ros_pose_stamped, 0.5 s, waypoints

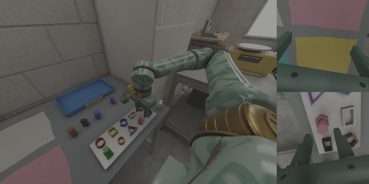R 376 -273 97, 0 1 -100, 100 8 0, 40. L 451 296 180, -1 0 -100, -99 12 1, 110. Base. Camera 182 -60 459, 55 -54 -63, -70 -71 0
right_pose: {position: {x: 0.3759, y: -0.2726, z: 0.0970}, orientation: {x: -0.680, y: -0.733, z: -0.003, w: 0.001}}
right_gripper: {position: 0.0400}
left_pose: {position: {x: 0.4512, y: 0.2963, z: 0.1800}, orientation: {x: 0.665, y: -0.747, z: -0.006, w: 0.003}}
left_gripper: {position: 0.1100}
base: {forward: 0.0000, left: 0.0000, turn_left: 0.000}

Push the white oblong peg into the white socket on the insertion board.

right_pose: {position: {x: 0.3673, y: -0.4239, z: 0.1068}, orientation: {x: -0.521, y: -0.854, z: -0.001, w: 0.003}}
left_pose: {position: {x: 0.4511, y: 0.2961, z: 0.1801}, orientation: {x: 0.665, y: -0.747, z: -0.006, w: 0.003}}
base: {forward: 0.0002, left: -0.0001, turn_left: 0.000}
